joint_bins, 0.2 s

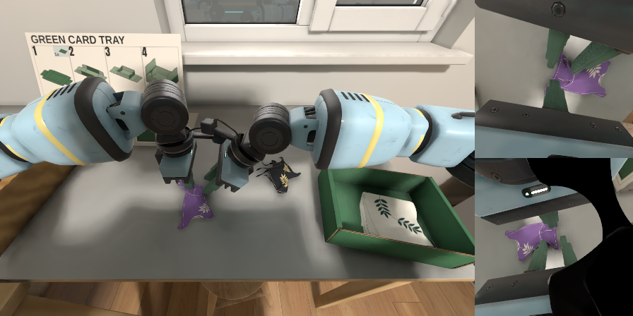R joints 128 23 -96 102 98 -47 -14, 499 68 802, 2 61 -79, 100 -1 2, 27. L joints 123 32 -84 105 89 -95 -16, 503 118 793, -1 0 -100, -100 -1 1, 0. Torso joints 252. Base. Head 0 46. Camera 238 0 1154, 70 0 -71, 0 -100 0

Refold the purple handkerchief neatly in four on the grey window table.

127 128 128 128 128 128 128 62 128 128 128 128 128 128 128 0 128 128 128 128 128 128
